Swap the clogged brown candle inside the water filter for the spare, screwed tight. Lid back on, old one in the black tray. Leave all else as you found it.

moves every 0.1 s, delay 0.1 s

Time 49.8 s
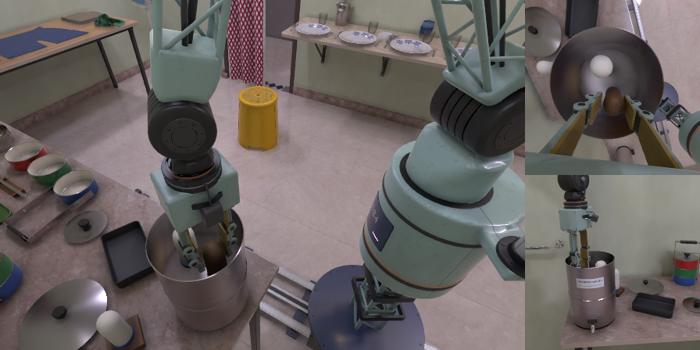C544 R474638330500600500587500549054e512442340

R500500500500540500500
R499500499500540500500
R499500499500541500500
R499500500500540500500
R500500500500540500500
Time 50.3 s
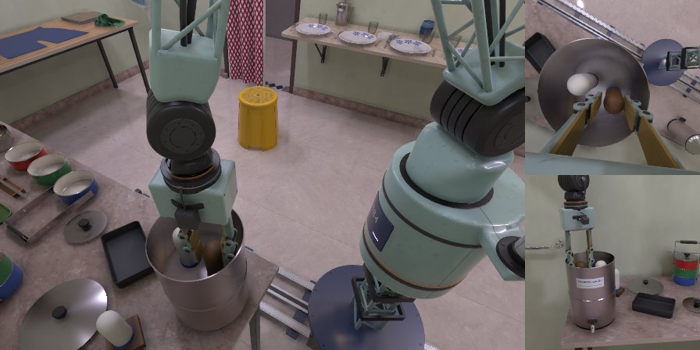C544 R474638329500600500597500475054e512442340

R500500500500541500500
R500500500500541500500
R500500500500541500500
R500500500500540500500
R500500500500540500500
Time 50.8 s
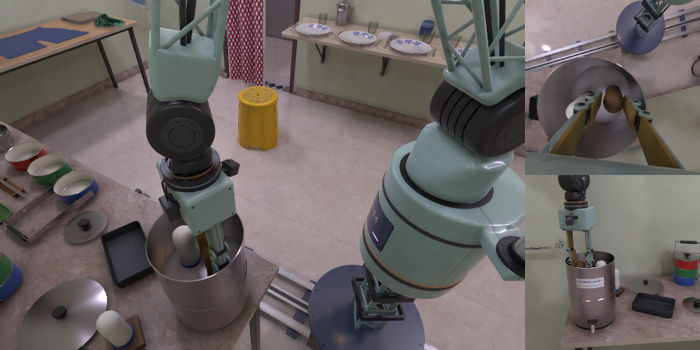C544 R474638330501600500559500419054e512442340

R500500500500541500500
R500500500500541500500
R500500500500540500500
R500500500500540500500
R500500500500541500500
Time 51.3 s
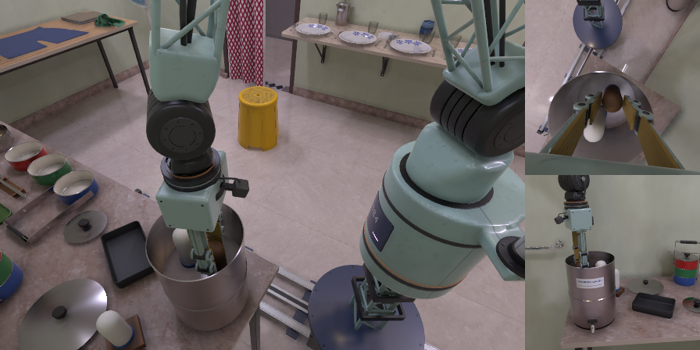C544 R474638330500600500479500402054e512442340

R500500500500541500500
R500500500500540500500
R500500500500540500500
R500500500500540500500
R500500500500540500500
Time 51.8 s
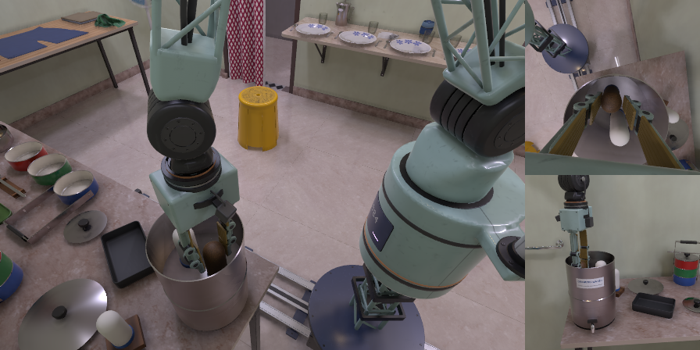C544 R474638330500600500417500444054e512442340

R500500499500541500500
R500500499500539500500
R500500500500535500500
R499500500500529500500
R499500500500519500500
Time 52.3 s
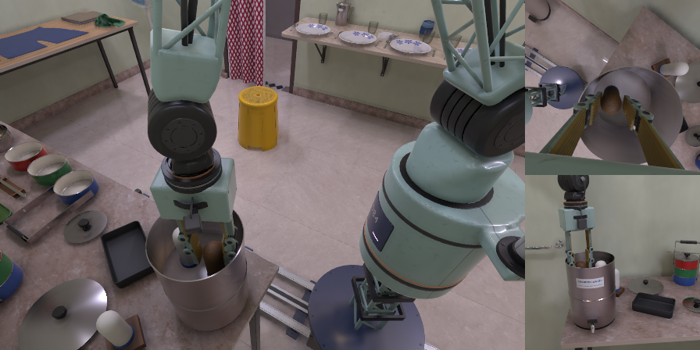C544 R474638330500600500401500513054e512442340

R499500500500510501500
R500500500
hold
hold
R499500500500500500460
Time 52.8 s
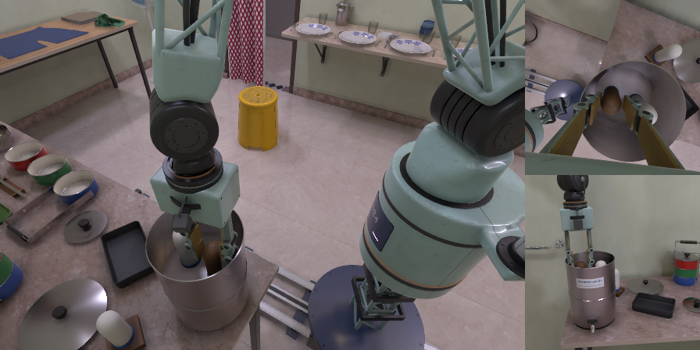C544 R474638330499600500405499532054e513442340

R499500500500500500460
R499500500500500500460
R497500501500500500490
R497500501500494500490
R497500501500480501490
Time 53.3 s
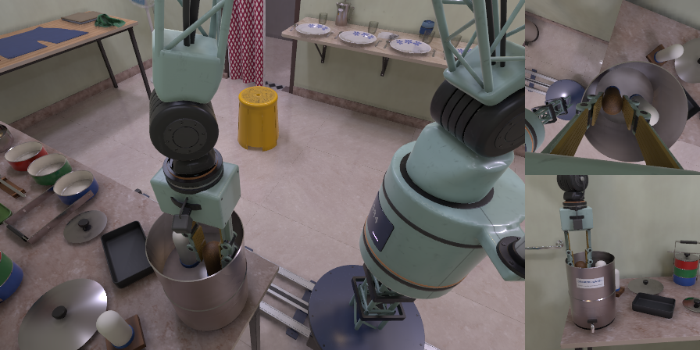C544 R475638329500600500405500532046e513442340

R497500501500466501500
R497500501500461500500
R497500501500460500500
R497500501500459501500
R497500501500459501500
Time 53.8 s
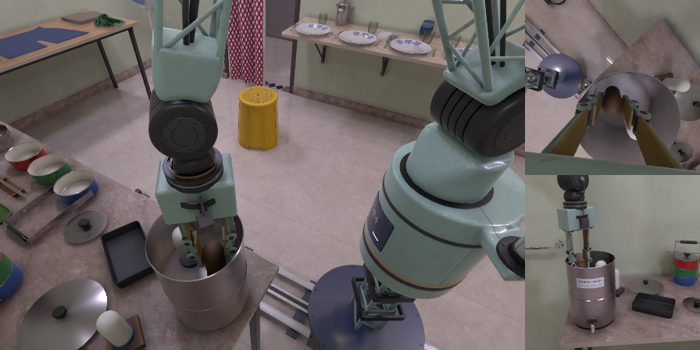C544 R475637329500600500403500477046e513442340

R496500501500458500500
R496500501500458500500
R496501501500458501500
R496501501500458501500
R496500501500458501500
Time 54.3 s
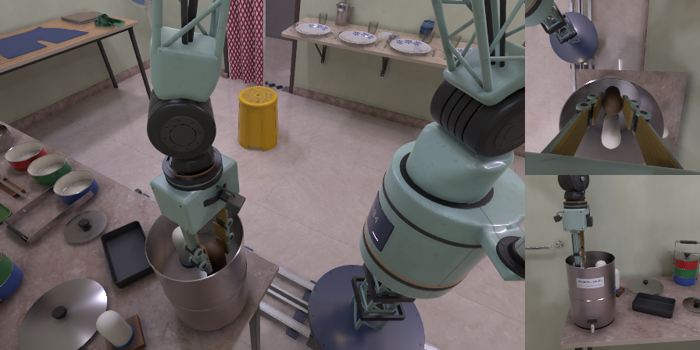C544 R475637329501600499447500415046e512442341

R496500501500458501500
R496500501500458501500
R496500500500458501500
R496500501500458501500
R496500501500458502500
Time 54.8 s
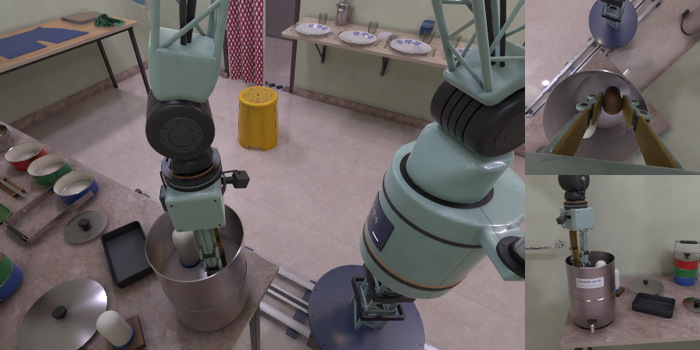C544 R475637329502600500522500402046e512442340

R496500501499458501500
R496500501499458501500
R497500501500458501500
R497501501500458501500
R497500501500458501500
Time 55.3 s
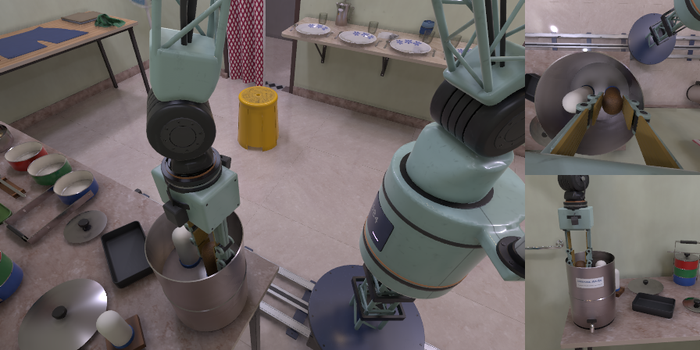C544 R475637329501600500584500446046e513442340

R497500501500458500500
R497500501500458500500
R497500501500459500500
R497500501500459500500
R497500501500458500500
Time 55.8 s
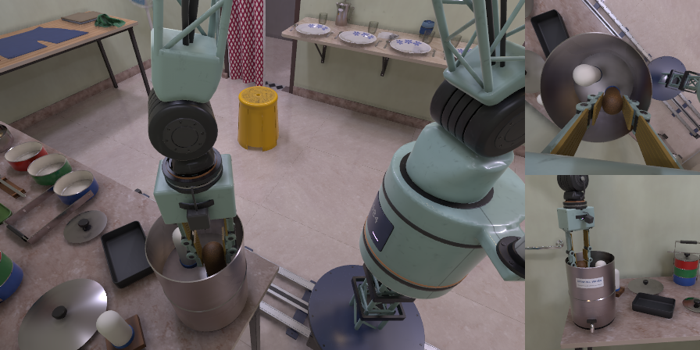C544 R475637329500600500598500520046e513442340

R497500501500458500500
R498500501500458500500
R498500501500458500500
R498500501500458500500
R498500501500459501500
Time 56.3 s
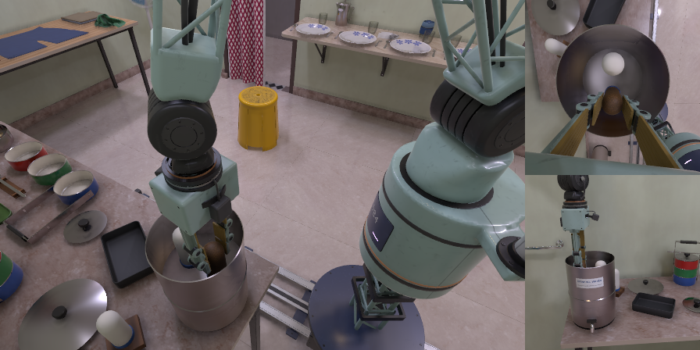C544 R475637329500600500556500583046e513442340

R498500501500459501500
R498500501500467501500
R498500501500483501500
hold
hold
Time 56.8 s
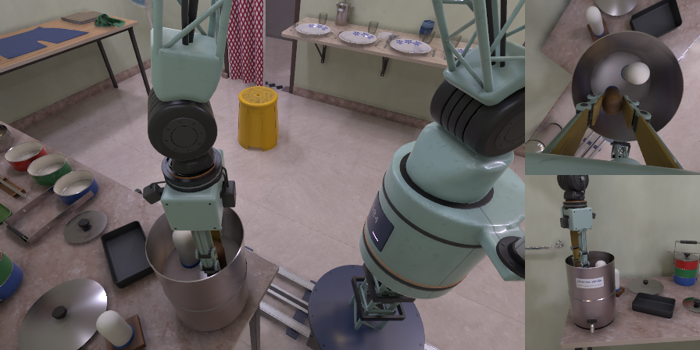C544 R475637329500600500499500600046e513442340

R498500501500499501510
R497500501500499500507
R497500501500500500500
hold
R500500500500502501500
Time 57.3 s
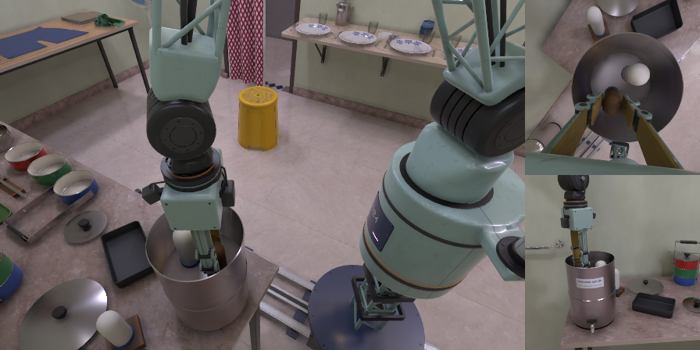C544 R474637329500600500498500600050e513442340

R501500499500515501500
R501500500500531500500
R500500500500539500500
R500500500500541500500
R500500500500541500500
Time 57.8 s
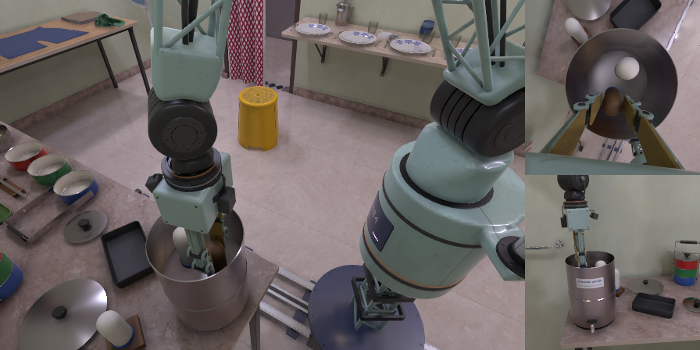C544 R474637330500600500536500593054e513442340

R500500500500540500500
R500501500500540500500
R500500500500540500500
R500500500500541500500
R500500500500541500500
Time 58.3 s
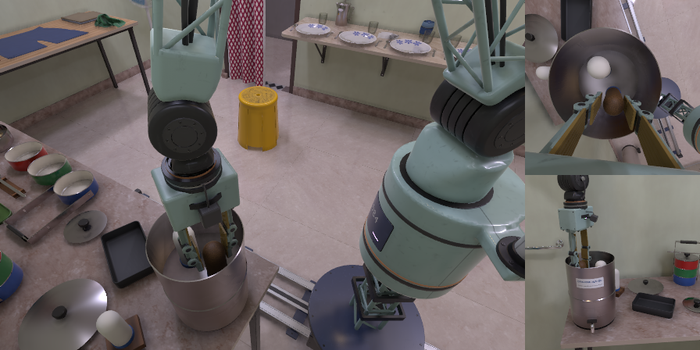C544 R474637330500600500590500543054e513442340

R500500500500541500500
R499500500500540500500
R499500499500540500500
R499500499500541500500
R499500500500540500500
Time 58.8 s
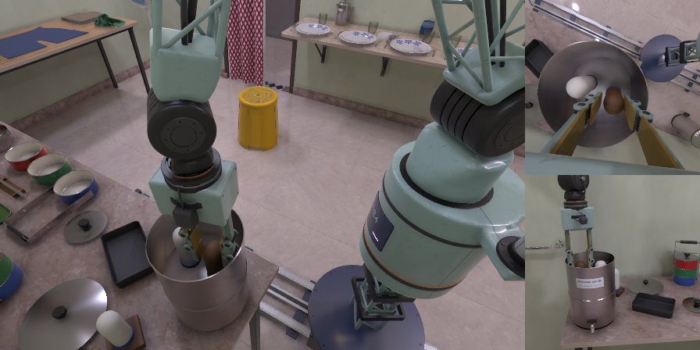C544 R474637330500600500595500468054e513442340

R499500500500540500500
R500500500500541500500
R500500500500541500500
R500500500500540500500
R500500500500540501500
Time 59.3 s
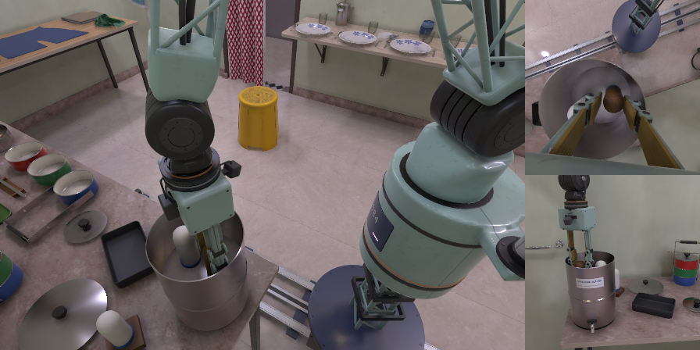C544 R474637330501600500546500411054e512442340

R500500500500540500500
R500500500500541500500
R500500500500541500500
R501500500500540500500
R500500500500540500500
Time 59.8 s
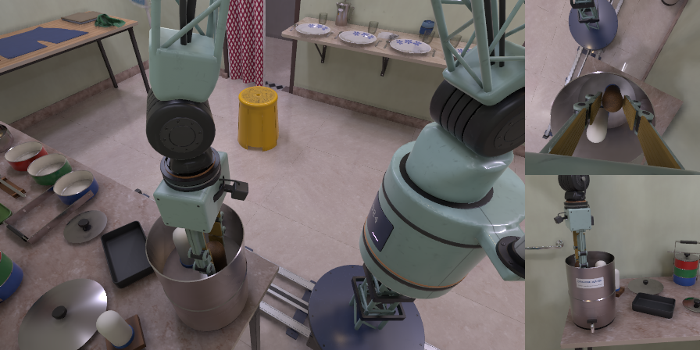C544 R474637330500600500478500402054e512442340

R499500500500540500500
R500500500500540500500
R501500500500541500500
R500500500500540500500
R500500500500540500500
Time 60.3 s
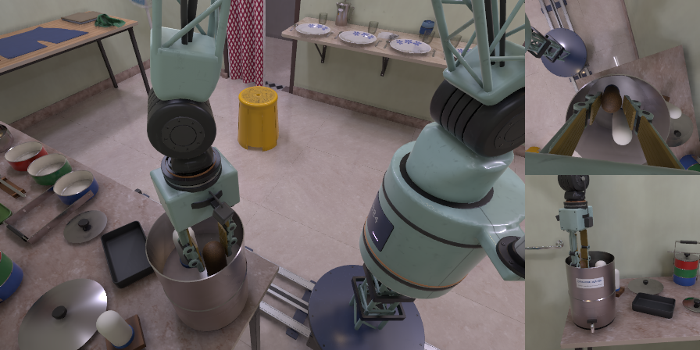C544 R474637330500600500413500451054e513442340

R499500500500541500500
R499500499500538500500
R499500499500532500500
R499500500500523501500
R499500500500514501500
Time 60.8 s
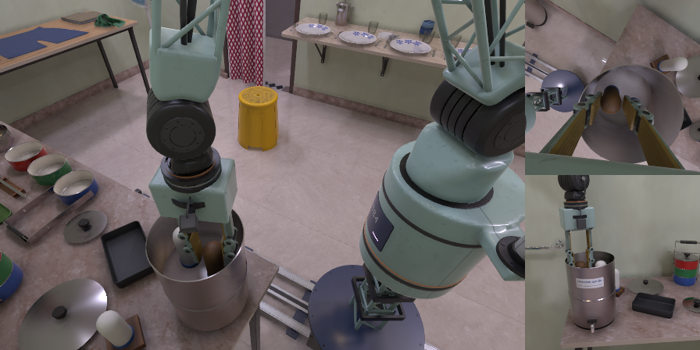C544 R474637330500600500402500519054e512442340

hold
R499500500500501500500
R499500500500500500460
R499500500500500500460
R499500500500499501460
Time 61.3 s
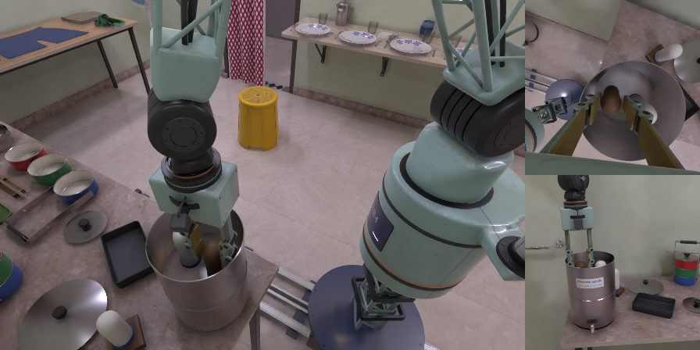C544 R474637330500600500405500533053e513442340

R497500501500499501490
R497500501500499501490
R497500501500488501490
R496500501500471501500
R497500501500461501500
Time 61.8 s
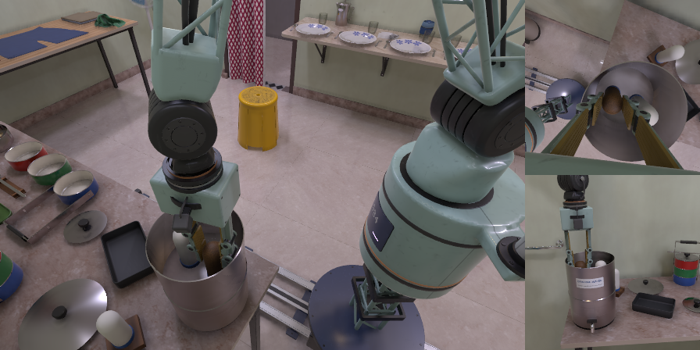C544 R475637329501600500404501527046e513442340

R497500501500459501500
R496500501500459501500
R496500501500459501500
R496500501500458501500
R496500501500458501500
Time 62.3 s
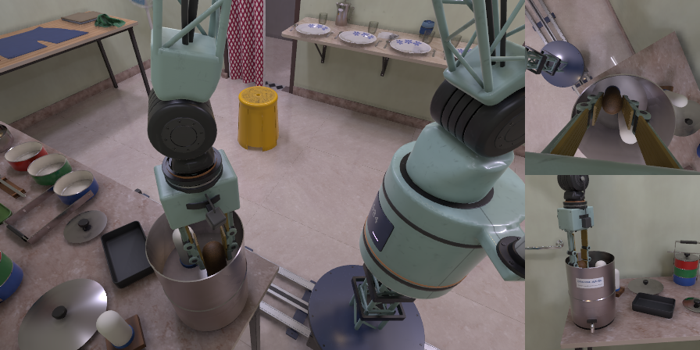C544 R475637329501600500411501455046e513442340

R496500501500458501500
R497500501500457501500
R497500501500457501500
R496500501500457501500
R496500501499458501500
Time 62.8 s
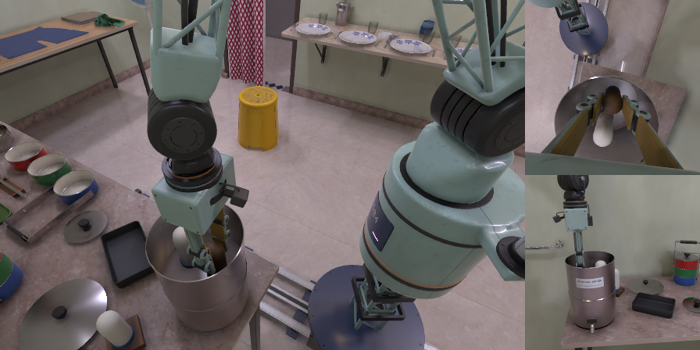C544 R475637329501600500467500405046e513442340

R496500501499458501500
R497500501499457501500
R497500501499457501500
R497500501499458501500
R497500501499458501500
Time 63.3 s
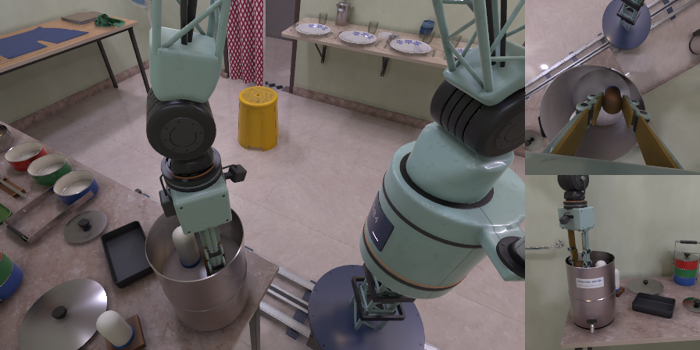C544 R475637329501600500543500410046e513442340

R497500501500457501500
R497500501500457500500
R497500501500458500500
R497500501500458500500
R497500501500458500500
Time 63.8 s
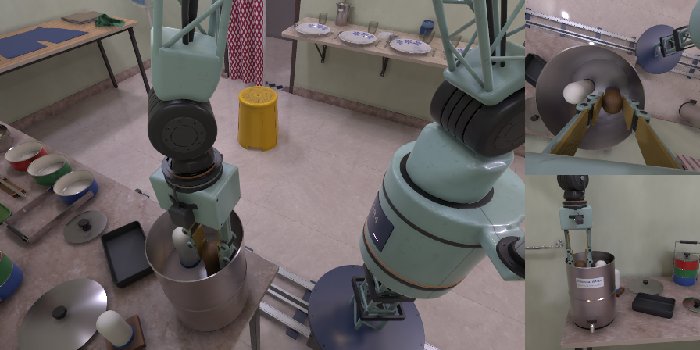C544 R475637329500600500594500466046e513441340

R497500501500457500500
R497500501500457500500
R497500501500458500500
R497500501500458500500
R497500501500458500500
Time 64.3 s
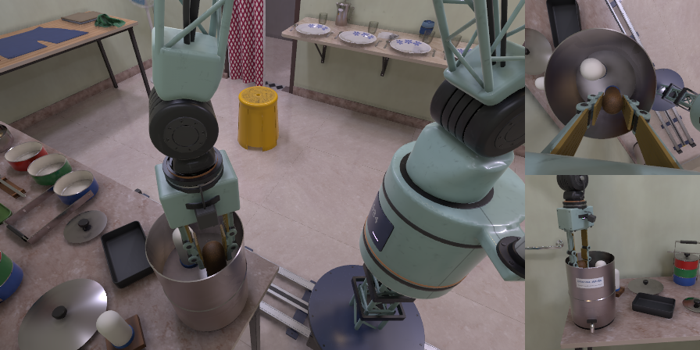C544 R475637329500600500591500542046e513441340

R497500501500458500500
R497500501500457500500
R497500501500457500500
R497500501500459501500
R497500501500461501500
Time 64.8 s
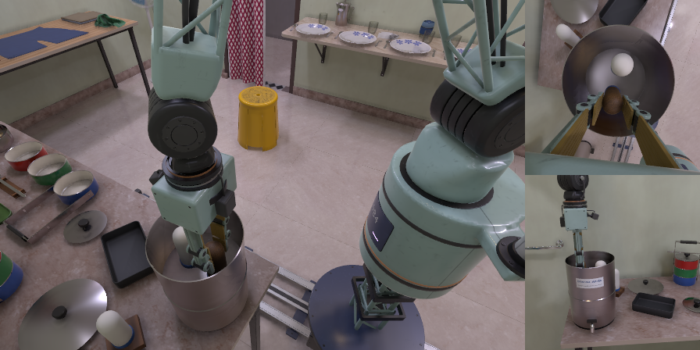C544 R475637329501600500535500593046e513441340

R497498501500474501500
R497496501500489501500
hold
R497496501
hold
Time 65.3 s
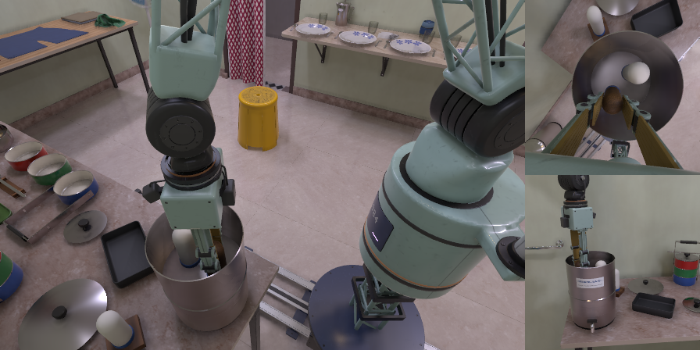C544 R475637329501600500499500600046e513441340

hold
R498496500
hold
hold
hold
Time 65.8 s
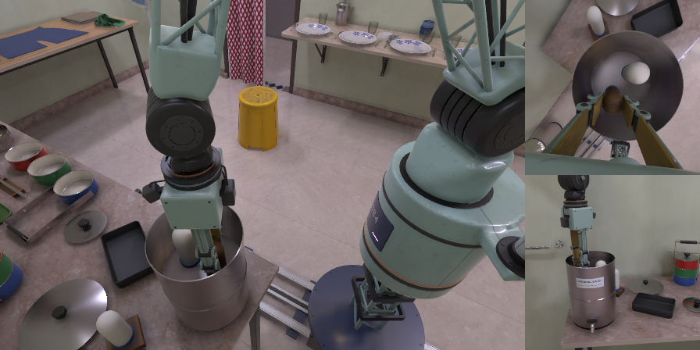C544 R475637329501600500499500600046e513441340

hold
R498498501
R498500501500499501510
R498501501500499501508
hold
R499500501
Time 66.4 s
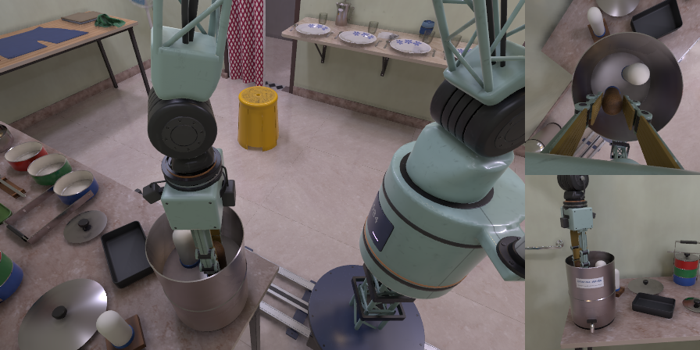C544 R474637329500600500498500600056e513441340

R500500500500503500500
R500500500500517500500
R500500500500532500500
R500500500500540500500
R500500500501541500500
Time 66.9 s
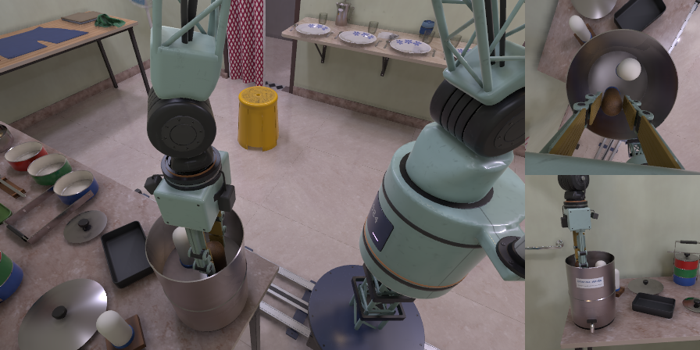C544 R474637330500600500530500595054e513441340

R500500500501540500500
R500500499500536500500
R500500500500531500500
R500500500500520500500
R500500500500510500500
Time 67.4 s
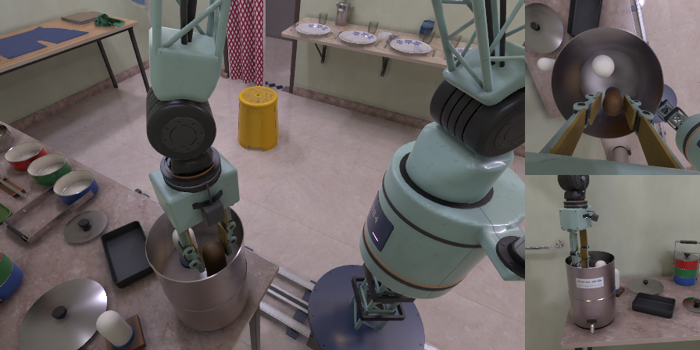C544 R474637330500600500582500557054e513442340

R500500500500504500500
hold
hold
R500500500500500500460
R500500500500500500460
R500500500500500500460
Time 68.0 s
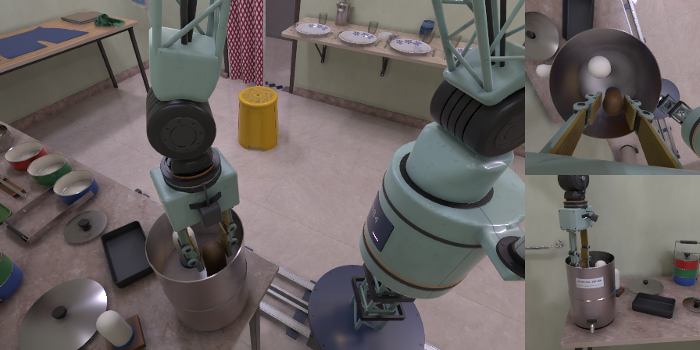C544 R474637330500600500586500551054e513442340

R500500500500500500460
R498500499500500501490
R498500499500500501490
R498500499500497500490
R498500499499483500500
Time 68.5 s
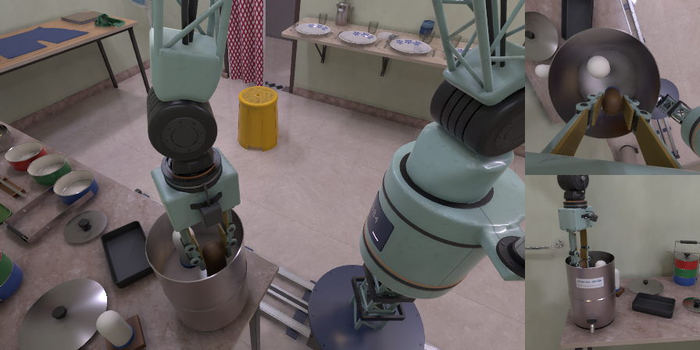C544 R475637330500600501586499551047e513442340

R498499499499468500500
R498499499500461500500
R499499500500459501500
R499499500499459501500
R499499500499459500500
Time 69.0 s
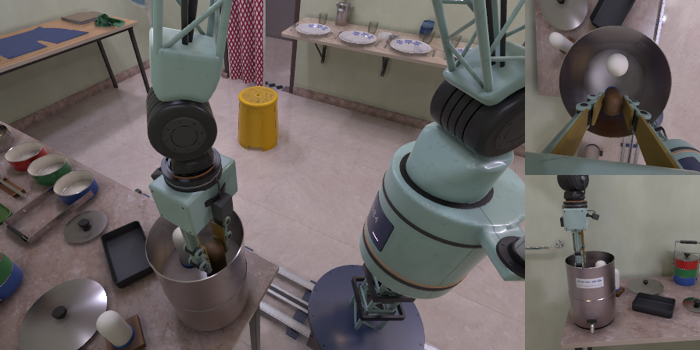C544 R474637329500600501547499588046e513441340

R499499500500463500500
R499497500500478501500
R499495500
hold
hold
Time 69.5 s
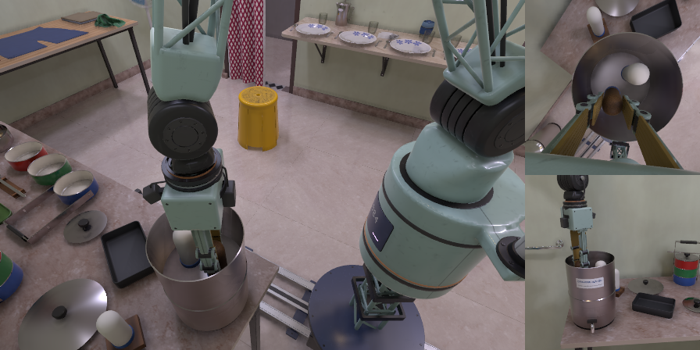C544 R474637329500600501498499600046e513441340

hold
R499497501
R499499501500500500510
R499500500500499500507
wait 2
R500500501500503500500
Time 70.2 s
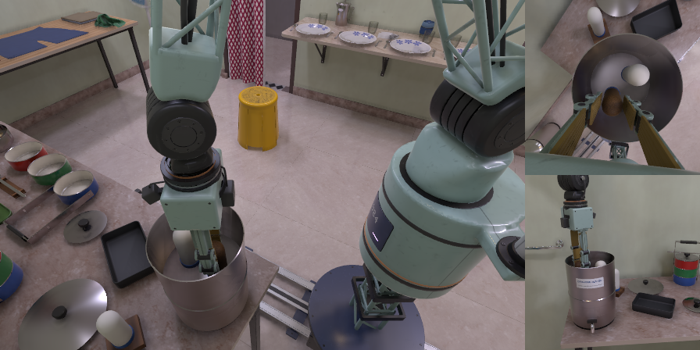C544 R474637329500600501498499600054e513441340

R500500501500518500500
R500500500500533500500
R500500499500540500500
R500500500500541500500
R500500500500541501500
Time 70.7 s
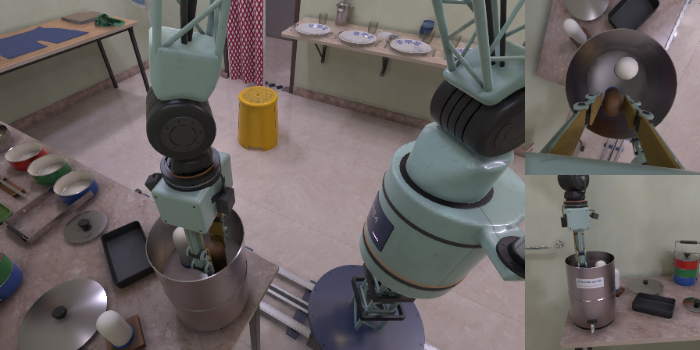C544 R474637329500600500538500593054e513441340

R500500500500540501500
R500500500500541500500
R500500500500541500500
R500500500500541500500
R500500499500541500500
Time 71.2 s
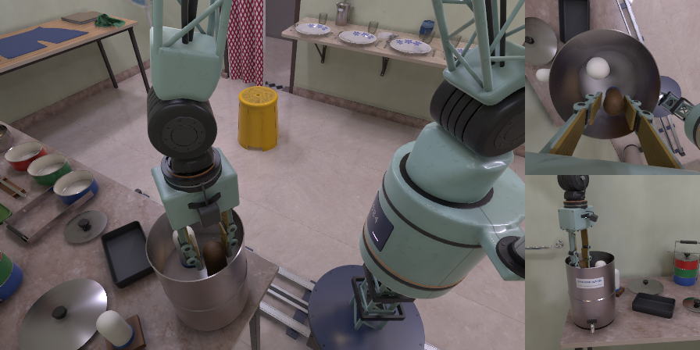C544 R474637330500600500592500540054e513441340

R499500500500541500500
R499500500500541500500
R499500500500541500500
R499500499500540500500
R499500499500540500500
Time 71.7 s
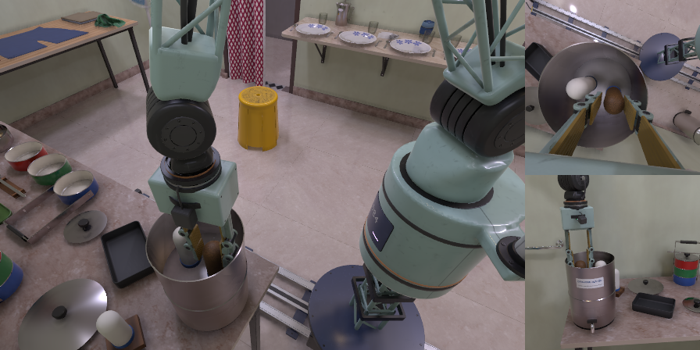C544 R474637330501600501593500464054e513442340

R499500500500541501500
R500500500500541501500
R500500500500541500500
R500500500500541500500
R500500500500541500500
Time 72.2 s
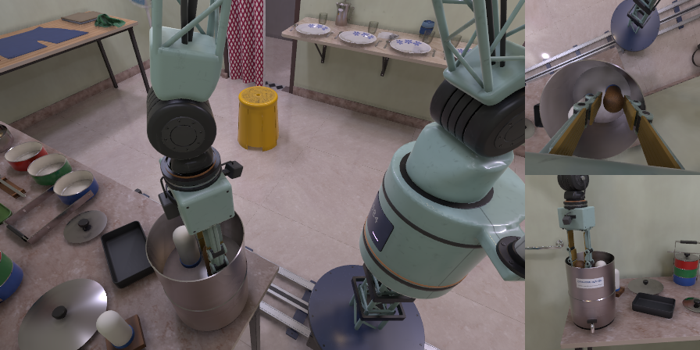C544 R474637329500600500543500410054e513441340

R500500500500539500500
R500500500500535500500
R500500500500529500500
R500500500500519500500
R500500500499509500500
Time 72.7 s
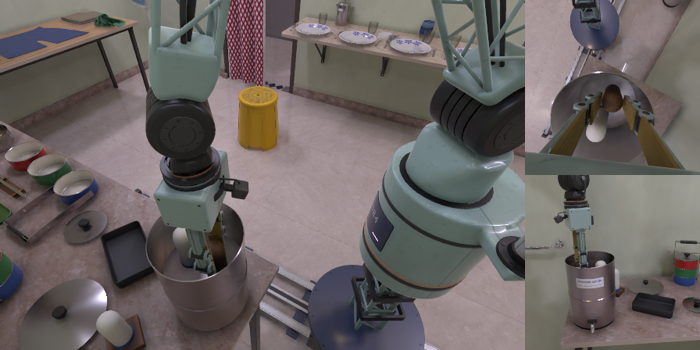C544 R474637330500600500476500403054e513441340

R500500500499503500500
hold
hold
R500500500500500500460
R500500500500500500460
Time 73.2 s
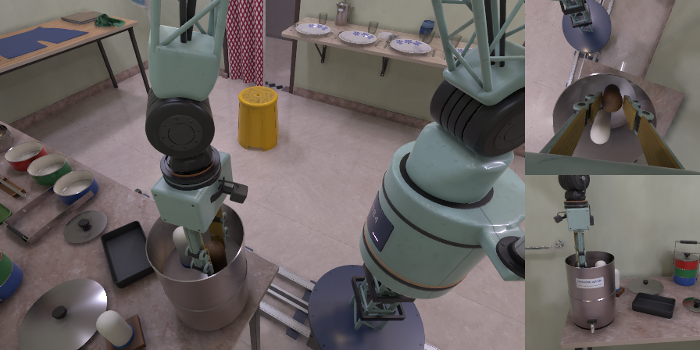C544 R474637329500600499467500405054e513441341

R500500500500500500460
R500500500500500500460
R499500499500500500490
R499500499500500500490
R499500499500494500490
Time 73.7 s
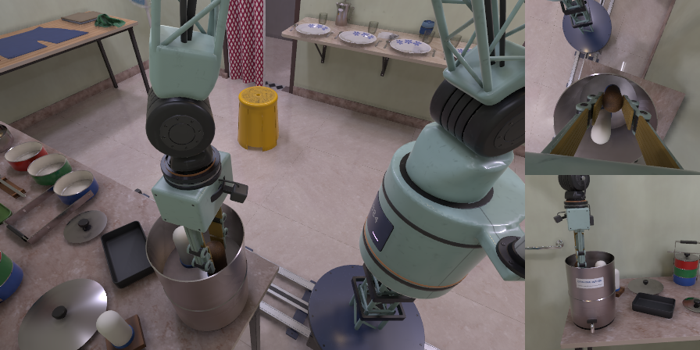C544 R474637330501600500467500406046e513441341

R499500499500479500500
R499500499500465501500
R499500500500459501500
R499500500500458501500
R499500500500458500500
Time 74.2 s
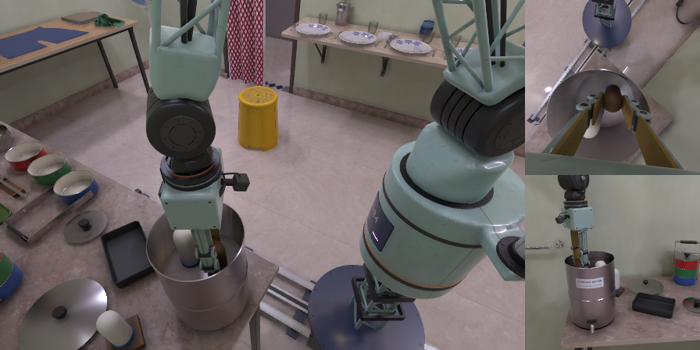C544 R474637329500600500510500401046e513441340

R499500500500458500500
R498500501499458500500
R498500501499459500500
R497500501500458501500
R497500501500458501500
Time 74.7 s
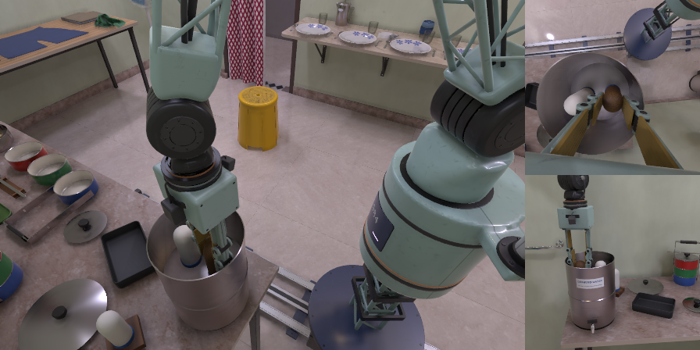C544 R475637329501600500577499436046e513441340

R496500501500458500500
R496500501500458500500
R496501501500458501500
R496502501500458501500
R496501501500458501500
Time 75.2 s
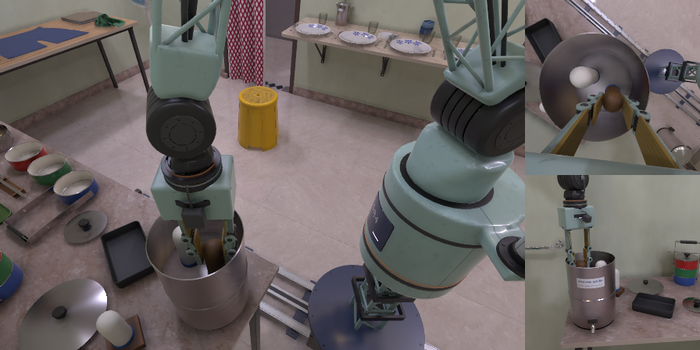C544 R475636329501600500600499508046e513441340

R495502501500458501500
R495502501500458501500
R494502501500458501500
R494502501500458501500
R494502501500458502500
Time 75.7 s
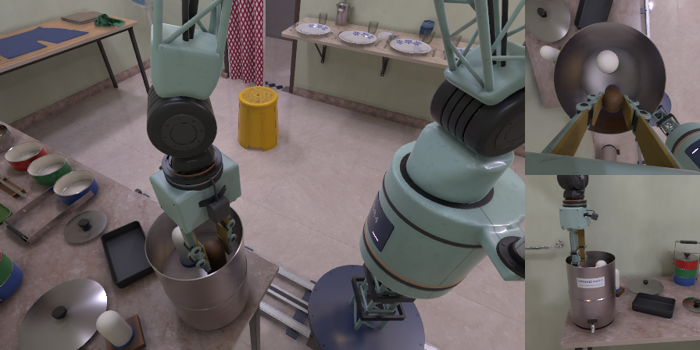C544 R476636329501600500565499576046e513441340

R494502501500458502500
R494502501500459502500
R495501501501471502500
R495499501501488502500
R495498501
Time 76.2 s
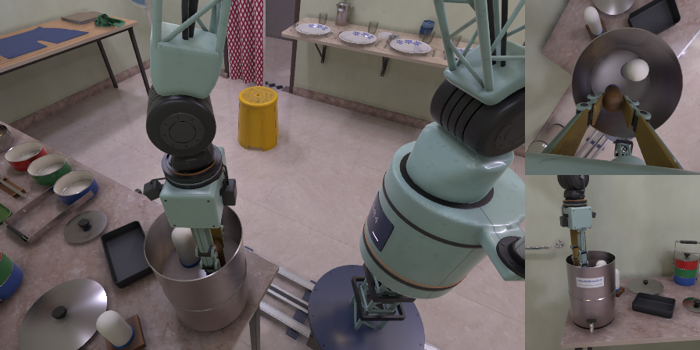C544 R475636329501600500500500600046e514441341

hold
R496498501
hold
hold
R496495501
